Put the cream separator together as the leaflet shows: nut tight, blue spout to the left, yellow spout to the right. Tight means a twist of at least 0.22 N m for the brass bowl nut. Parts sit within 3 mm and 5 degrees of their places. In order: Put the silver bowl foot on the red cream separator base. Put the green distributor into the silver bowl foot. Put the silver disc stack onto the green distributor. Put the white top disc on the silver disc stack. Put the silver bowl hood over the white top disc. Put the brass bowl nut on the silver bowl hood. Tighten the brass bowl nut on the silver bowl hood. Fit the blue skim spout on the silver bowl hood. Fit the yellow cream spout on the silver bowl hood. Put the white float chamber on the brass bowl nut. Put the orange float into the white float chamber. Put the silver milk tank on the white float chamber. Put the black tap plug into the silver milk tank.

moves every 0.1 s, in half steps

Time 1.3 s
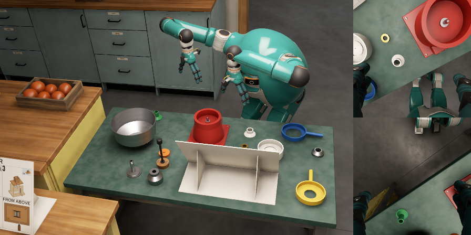C537 R489793723500600500565500424126t500425646i512574647m488574647e462748791 L542784654500600501435499576126t500575645i512426647m488426647e604739616

hold
R500494500 L500494500e494506497
R500482500e494506494 L501482501e490510493
R500468500499500501500e491504489 L501468501e486506492
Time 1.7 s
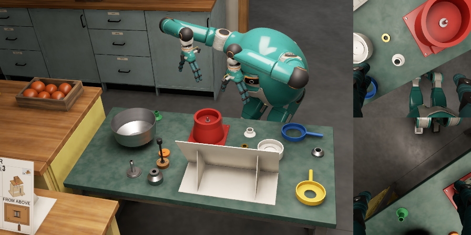C537 R489790723500600500565500424126t500425646i512574647m488574647e461748791 L542781655500600500435499576126t500575645i512426647m488426647e603740616

R500456500e494492489 L500454500499500501500e486494494
R501444501e497480489 L500444500e484486499
R501448501e498476490 L500448503e487480502
R500456500e503472494 L499456501e492474503
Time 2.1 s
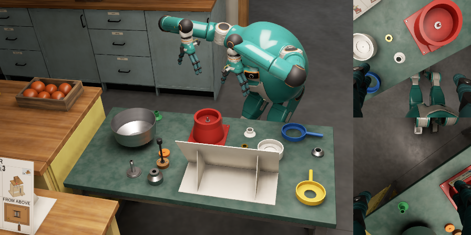C537 R489778723499600499565500424126t500425646i512574647m488574647e461744788 L542769655499600500435499576126t500575645i512426647m488426647e600737615

R500462500e503472497 L500462500e497474503
R500460500e503472497 L500460500e500474503
R500460500e504472496 L500460500e499474504
R500468500e504476499 L500470500e499478504
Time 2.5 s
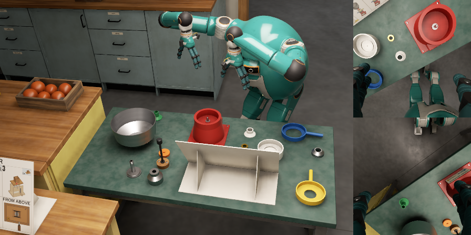C537 R489769723499600499565500424126t500425646i512574647m488574647e462738788 L542761655499600500434499576126t500575645i512426647m488426647e600731616

R501472499e504480499 L500474500e499482504
R500474500e506482497 L500474500e499484504
R499486499e507486501 L499484499501500499500e500488506
R499500499501500499500e504500499 L497500497e499500501
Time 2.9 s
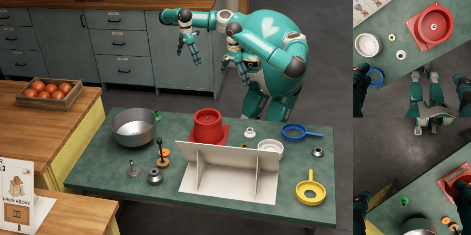C537 R489765723499600499565500424126t500425646i512574647m488574647e463734787 L542756655499600500434499576126t500575645i512426647m488426647e599728617

L499506499e497508500
hold
hold
hold
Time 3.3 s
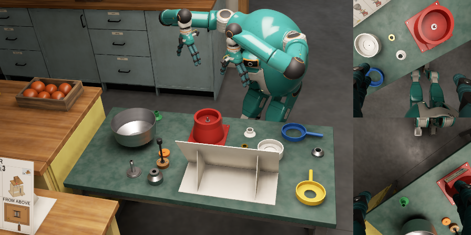C537 R489766723500600500565500424126t500425646i512574647m488574647e463735787 L542757654500600500435499576126t500575645i512426647m488426647e599729617

hold
B503497500
R500500500 B507493501
B512489502
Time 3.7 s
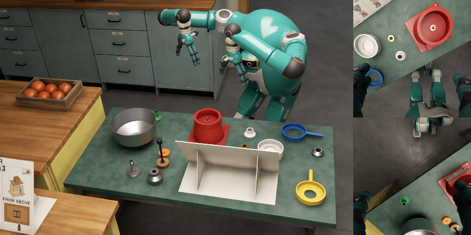C537 R486766723500600500565500424126t500425646i512574647m488574647e461734787 L540757655499600500434499575126t500575645i512426647m488426647e597729617

B516486503
B520482504
B524478504
B528475504
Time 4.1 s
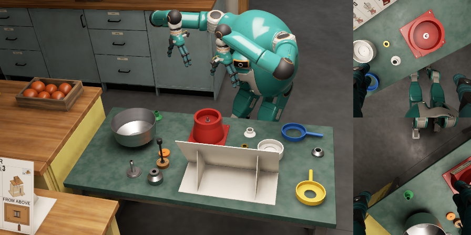C537 R474766722500600500566500425126t500425646i512574647m488574647e449734786 L528757654499600500434499575126t500575645i512426647m488426647e587729618

B531472505
B534470506
B536468506
B538466506
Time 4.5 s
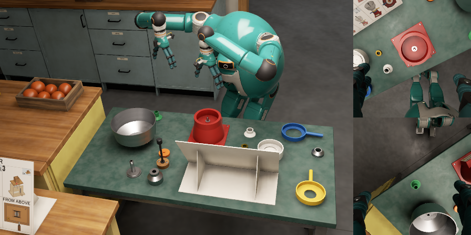C537 R454766720500600500567500426126t500425646i512574647m488574647e429734784 L509757653499600500432499574126t500575645i512426647m488426647e570729618

B539464507
B541463507
B541463507
B541463507
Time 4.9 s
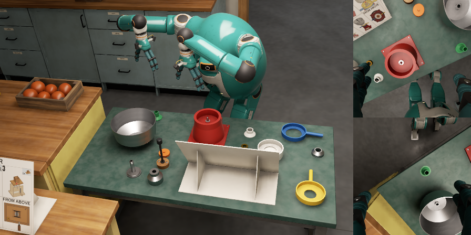C537 R430766717500600500569500428126t500425646i512574647m488574647e404734781 L486757652500600500431499572126t500575645i512426647m488426647e549729618

B541463507
B540463506
B539465506
B537467506
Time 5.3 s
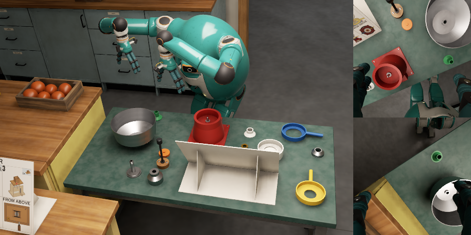C537 R406766715500600500570500429126t500425646i512574647m488574647e379734777 L464757650500600500429500571126t500575645i512426647m488426647e527729617

B535469506
B532471506
B529473505
B526476504
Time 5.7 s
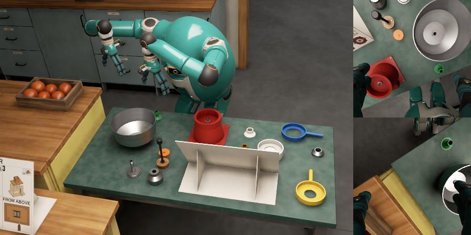C537 R388766712500600500572500430126t500425646i512574647m488574647e359734774 L447757648500600500428500569126t500575645i512426647m488426647e510729616

B522480504
B518484503
B514487502
R503498500 B510491502
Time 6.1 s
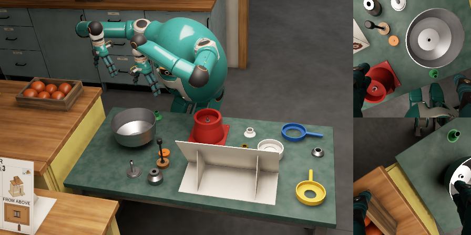C537 R379766710500600500572500431126t500425646i512574647m488574647e348734772 L438757647500600500427500569126t500575645i512426647m488426647e500729616

B505495501
hold
hold
hold
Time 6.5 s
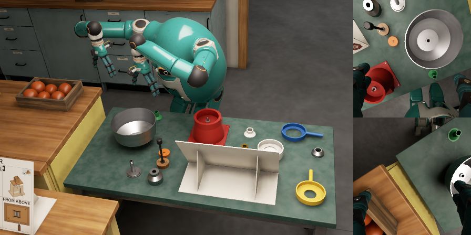C537 R378766710500600500572500431126t500425646i512574647m488574647e346734772 L438757647499600500427499569126t500575645i512426647m488426647e498729616

hold
hold
L493516485500494500500t500492500i500508500m500508500e506498500
L486534466500488500500t500488500i500512500m500512500e518494498
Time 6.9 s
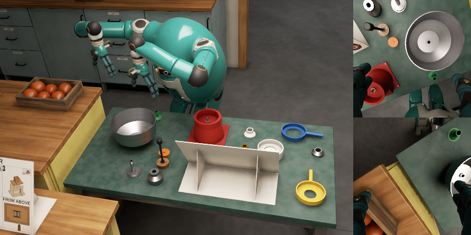C537 R378766710500600500572500431126t500425646i512574647m488574647e346734772 L436759645500600500425500567124t500571646i512430647m488430647e499729616

L480548452500478500500t500489500i500511500m500511500e523486500
L477556444500470500500t500491499i500511499m500511499e521480501
L477556444499466501500t500493500i500511500m500511500
L480550449499464501500t500494500i500511500m500511500
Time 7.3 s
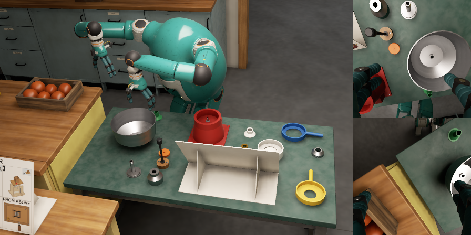C537 R378766710500600500572500431126t500425646i512574647m488574647e346735771 L431771633500600500412500548098t500559646i512445647m488445647e502727616

L481546454499464501500t500494500i500512500m500512500
L483544455500466500500t500493500i500510500m500510500
L483542458500466500500t500493500i500505500m500505500
L481542459497464500500t500492500i500503500m500503500
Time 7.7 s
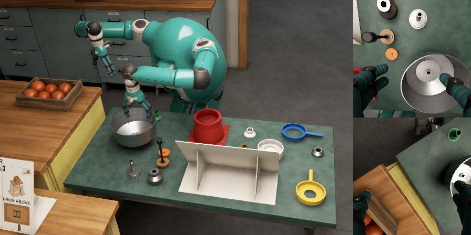C537 R378766710500600500572500431126t500425646i512574647m488574647e346734771 L427781623500600500403500522080t500552646i512454647m488454647e501732615

L481542459497464500500t500497500i500501500m500501500
L483542461500466500500t500496500i500508500m500508500
L484542459500466500500t500499500i500501500m500501500
L484542459499464501500i500501500m500501500
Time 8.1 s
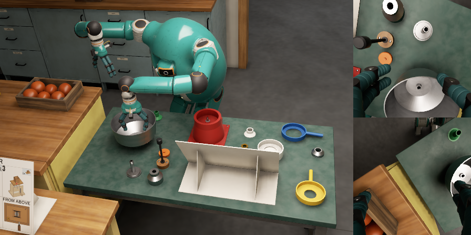C537 R378766710500600500572500431126t500425646i512574647m488574647e346734771 L423790614500600500400500495072t500548646i512458647m488458647e498736615

L484544459499464501500t500487499i500507499m500507499
L481546459500466500500t500497500i500498500m500498500
L481548456500466500500
L480552452499466501500
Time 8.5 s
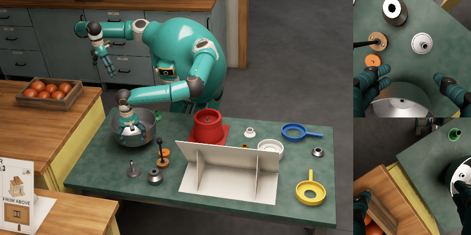C537 R378766710500600500572500431126t500425646i512574647m488574647e346734771 L419800605500600501405500469069t500544646i512457647m488457647e494741615

L480558449497466500500
L480562452499468499500
L483554463500476500500
L490544476499486501500
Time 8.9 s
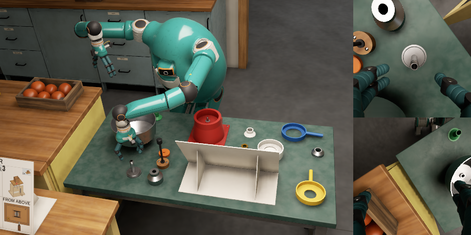C537 R378766710500600500572500431126t500425646i512574647m488574647e346734771 L415813595500600501414501450071t500545646i512456647m488456647e486748617

L496522487
L499506496
hold
hold
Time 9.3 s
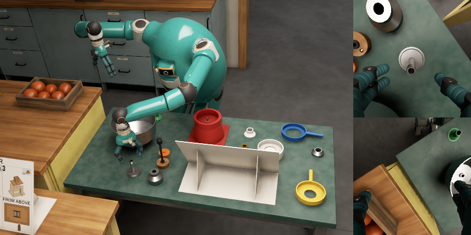C537 R378766710500600500572500431126t500425646i512574647m488574647e346734771 L415815594500600500414500449071t500545646i512456647m488456647e485750618

L500508500t500495500i500505500m500505500
L500516500
L499520501i500505500m500505500
L497520500t500495500i500505500m500505500
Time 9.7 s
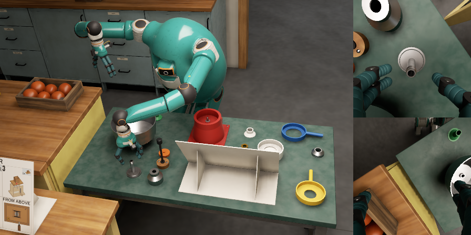C537 R378766710500600500572500431126t500425646i512574647m488574647e346734771 L415818595500600500414500449062t500540646i512461647m488461647e485751618

L499522499t500495500i500505500m500505500
L500522500t500495500i500505500m500505500
L500524500t500495500i500505500m500505500
L500524500t500495500i500505500m500505500
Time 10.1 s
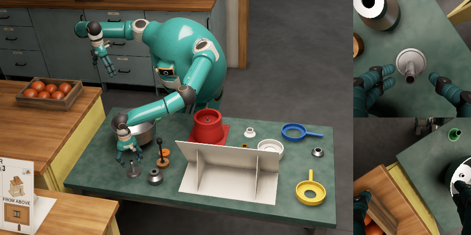C537 R378766710500600500572500431126t500425646i512574647m488574647e346734771 L415823594500600500414500449051t500534646i512466647m488466647e484754618

L500518500t500495500i500505500m500505500
L500512500t500495500i500505500m500505500
L500510500t500494500i500505500m500505500
L500510500t500494500i500505500m500505500
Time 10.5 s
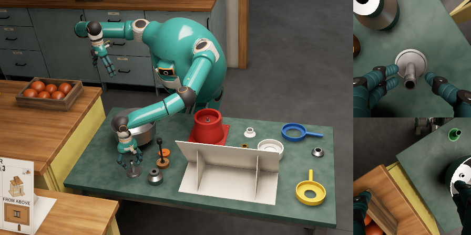C537 R378766710500600500572500431126t500425646i512574647m488574647e346734771 L414826594500600500414500449040t500528646i512472647m488472647e484755619

Lt500494500i500505500m500505500
Lt500494500i500505500m500505500
Lt500494500i500505500m500505500
Lt500494500i500505500m500505500
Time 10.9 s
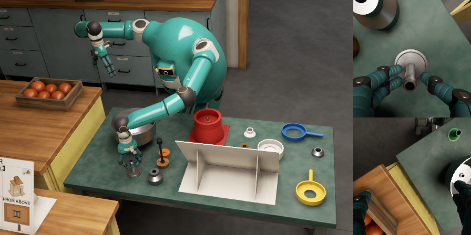C537 R378766710500600500572500431126t500425646i512574647m488574647e346734771 L414827594500600500414500449027t500521646i512477647m488477647e484756619

L500500500t500494500i500505500m500505500
Lt500494500i500505500m500505500
Lt500494500i500505500m500505500
Lt500494500i500505500m500505500
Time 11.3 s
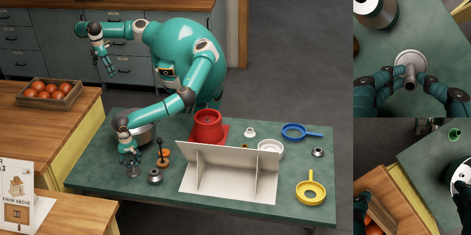C537 R378766710500600500572500431126t500425646i512574647m488574647e346734771 L414827594500600500414500449015t500514646i512483647m488483647e484756619

Lt500494500i500506500m500506500
Lt500499500i500506500m500506500
Li500501500m500506500
Lt500493497i500505498m500504498
Lt500482492i500512495m500510495
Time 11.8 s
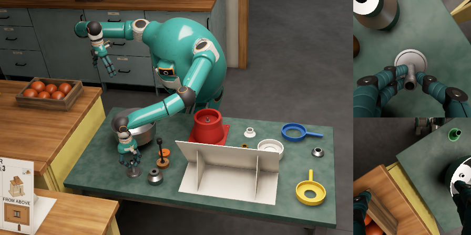C537 R378766710500600500572500431126t500425646i512574647m488574647e346734771 L414827594500600500414500449009t500513646i512486647m488488647e484756619

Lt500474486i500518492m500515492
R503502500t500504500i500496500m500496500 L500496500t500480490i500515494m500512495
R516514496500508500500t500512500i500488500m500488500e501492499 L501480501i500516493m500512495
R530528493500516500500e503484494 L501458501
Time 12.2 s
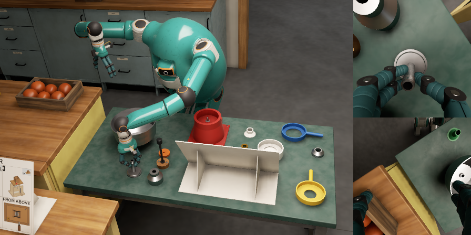C537 R379767710500600500571500429122t500430646i512569647m488569647e346734771 L415825594500600500414500449006t500510645i512486647m488488646e484755619

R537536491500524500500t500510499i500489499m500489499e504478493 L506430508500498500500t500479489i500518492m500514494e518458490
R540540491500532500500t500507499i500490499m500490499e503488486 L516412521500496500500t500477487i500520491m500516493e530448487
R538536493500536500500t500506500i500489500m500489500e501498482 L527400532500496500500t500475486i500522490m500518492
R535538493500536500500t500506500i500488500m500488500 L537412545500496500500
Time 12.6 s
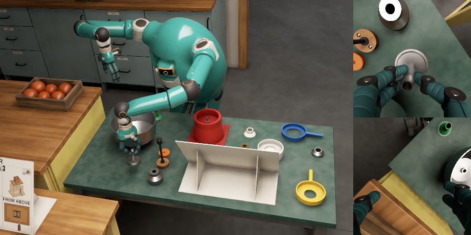C537 R387775708500600500553500415097t500441645i512555646m488555646e347731768 L418808599500600500415500447005t500510645i512486647m488489646e491745616

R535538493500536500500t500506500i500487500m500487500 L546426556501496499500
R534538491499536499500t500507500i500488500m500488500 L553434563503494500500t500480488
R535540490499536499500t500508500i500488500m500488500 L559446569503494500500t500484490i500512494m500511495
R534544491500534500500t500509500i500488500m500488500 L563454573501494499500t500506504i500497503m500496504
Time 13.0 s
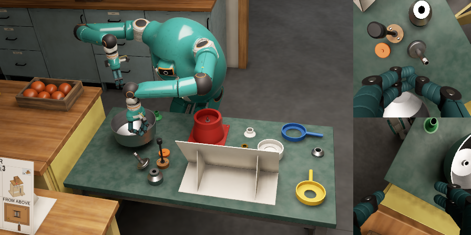C537 R395784706500600500528500404075t500448646i512541647m488541647e347734762 L430793612499600500417499444000t500500641i512496643m488497643e504737614

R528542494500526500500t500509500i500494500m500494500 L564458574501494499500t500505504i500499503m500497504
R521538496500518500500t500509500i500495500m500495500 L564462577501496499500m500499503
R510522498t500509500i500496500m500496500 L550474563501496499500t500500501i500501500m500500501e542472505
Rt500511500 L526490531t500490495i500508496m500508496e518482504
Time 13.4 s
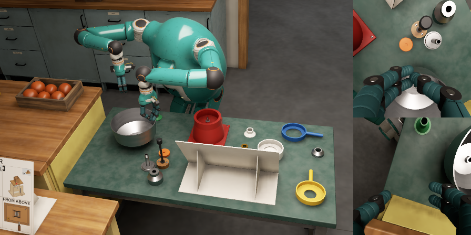C537 R400791705500600500514500401057t500459646i512533647m488533647e347738757 L443785628500600499419499441000t500504645i512494646m488495646e516731614

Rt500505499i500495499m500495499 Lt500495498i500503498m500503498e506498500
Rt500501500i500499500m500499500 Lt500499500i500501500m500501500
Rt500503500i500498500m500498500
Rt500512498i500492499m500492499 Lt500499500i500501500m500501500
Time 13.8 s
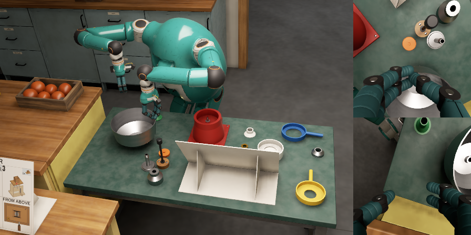C537 R400791705500600500514500401049t500464645i512530646m488530646e347739757 L444785628500600500420500441000t500503645i512494646m488495646e516730615

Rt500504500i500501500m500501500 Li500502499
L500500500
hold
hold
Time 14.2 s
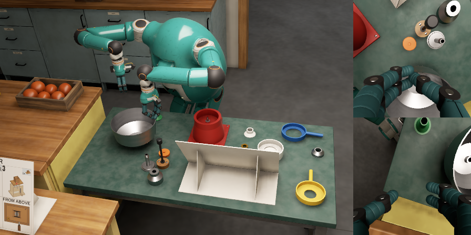C537 R400791705500600500514500401044t500469645i512530646m488530646e347739757 L444785629500600500420500441000t500503645i512495646m488495646e516730615

hold
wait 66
L494516486500498500500t500500499i500501500
L487534470500494500500t500507500i500494500m500494500
L480550458500490500500t500518501i500484501m500484501
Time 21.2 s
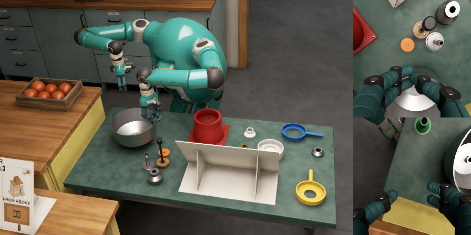C537 R400791705500600500514500401045t500469645i512531646m488531646e347739757 L442788625500600500421500439000t500504644i512494646m488494646e515732614

L475560448500484500500t500520501i500479500m500483500
L473568442499480501500t500519500m500483500
L471570441499480501500t500511500i500490500m500489500
L474568444500480500500
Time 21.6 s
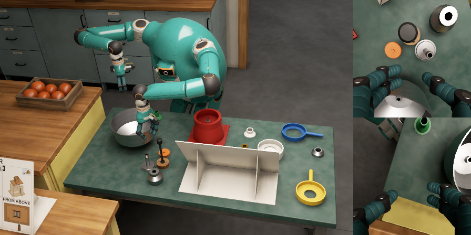C537 R400791705500600500514500401045t500469645i512531646m488531646e347739757 L436802613500600500430500429033t500526645i512475646m488476646e510740613

L477564446500484500500
L481548456499490501500
L487534470499494501500
L493516485
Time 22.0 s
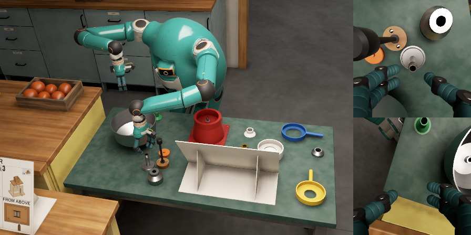C537 R400791705500600500514500401045t500469645i512531646m488531646e347739757 L432813604500600501437501423037t500528645i512473647m488473647e505746613

hold
L500500500
hold
L501504501t500496500i500504500m500504500
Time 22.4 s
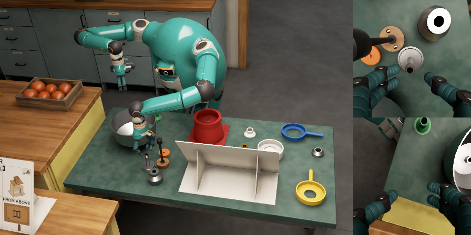C537 R400791705500600500514500401045t500469645i512531646m488531646e347739757 L432814603500600500437500423037t500528645i512473647m488473647e505746613

L501518501t500495500i500505500m500505500
L501534501t500495500i500505500m500505500
L501544501t500495500i500505500m500505500
L500546500t500495500i500505500m500505500
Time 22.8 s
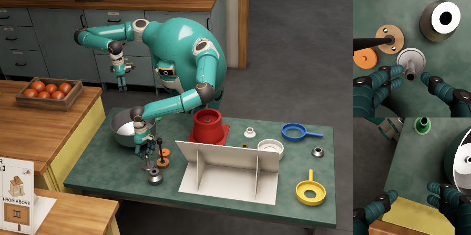C537 R400791705500600500514500401045t500469645i512531646m488531646e347739757 L432820603500600500437500423027t500522645i512478647m488478647e504749613

L500538500t500495500i500505500m500505500
L500526500t500495500i500505500m500505500
L500514500t500495500i500505500m500505500
Lt500495500i500505500m500505500
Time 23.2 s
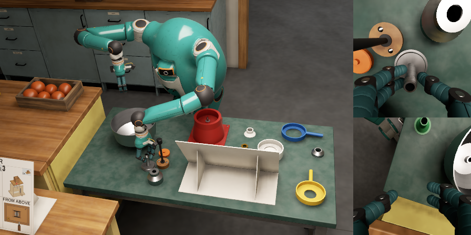C537 R400791705500600500514500401045t500469645i512531646m488531646e347739757 L432827603500600500437500423014t500516645i512485647m488484647e504752614

Lt500495500i500505500m500505500
Lt500495500i500505500m500505500
Lt500499500i500501500m500501500
Lt500490496i500508497m500508497
Lt500481490i500515493m500515493
Lt500474485i500520490m500520490
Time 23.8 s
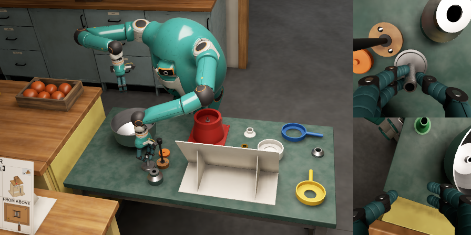C537 R400791705500600500514500401045t500469645i512531646m488531646e347739757 L432827603500600500437500423007t500512645i512488646m488488646e504752614

R500502500500502500500 L500496500
R503518500500512500500 L500478500t500475486i500520491m500520491e501482499
R503534500500526500500 L500454503
R503544500500544500500 L504426510500496500500t500476487
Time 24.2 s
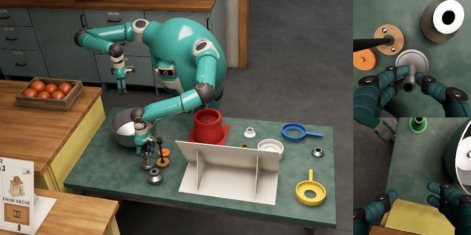C537 R400796705500600501500501400045t500469645i512531646m488531646e347741757 L432821604500600500437500422005t500511645i512488647m488489646e504749613

R501546501500558500500 L510404521
R501546501499564501500 L522400535500494500500
R501546501499562501500 L532410551500494500500
R501544501499546499500 L540424565500492500500
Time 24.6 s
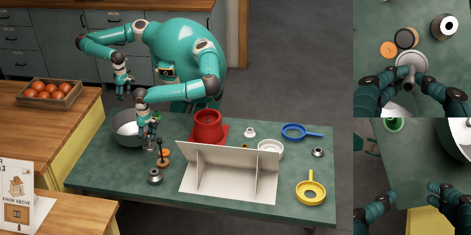C537 R400807705500600500456500410045t500469645i512531646m488531646e347747756 L438800613499600500441499420005t500511645i512488647m488489646e511740613

R501536501499530499500 L546434576500492500500
R501522501500516500500 L550448583501494499500i500521490
L552456587501494499500e540466508
L552466587503494500500e535470510
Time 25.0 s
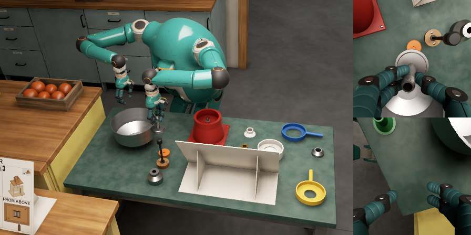C537 R401811705500600500447500415045t500469645i512531646m488531646e347750757 L449790631500600499445499417005t500511645i512488647m488489646e521732615

L550474583503494500500e530476510
L539492563
L523506542
R499500499 L512508520
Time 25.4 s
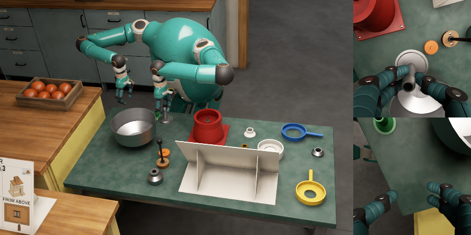C537 R401811705500600500447500415045t500469645i512531646m488531646e347750757 L457789643500600500447500415005t500511645i512488647m488489646e526729616

L503502506
hold
hold
B499501501
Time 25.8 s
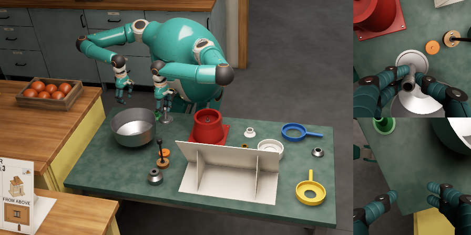C537 R401810705500600500447500415045t500469645i512531646m488531646e347750757 L457789643500600500447500415005t500511645i512488647m488489646e526729616

B492504510
B479511526
B465517542
B455521553
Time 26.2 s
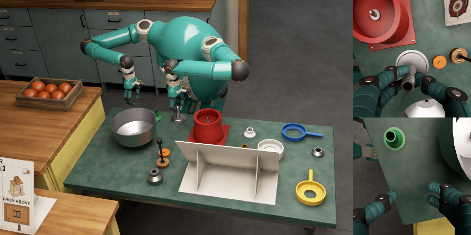C537 R416811702500600500455501411045t500469645i512531646m488531646e356750750 L477789646500600500455501411005t500511645i512488647m488489646e544729623

Lt500477488i500522489 B454522555
B459520548
B471515535
B486507518
